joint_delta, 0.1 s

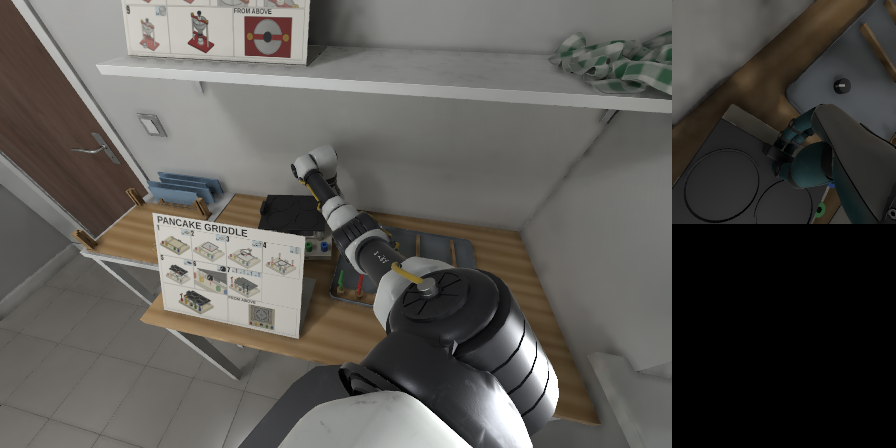R joints 44 30 50 16 -99 121, 513 -529 949, 41 31 -86, -66 -55 -51, 11, tips 13 36 125, 23 61 125, 5 62 125, -10 43 55, -22 41 51. Torso joints 452. Base. Head -49 46. Camera 47 -67 1555, 46 -52 -72, -75 -66 0

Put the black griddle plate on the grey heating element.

R499503496514508501489t504530487i497479491m501484493r500500500l500500500
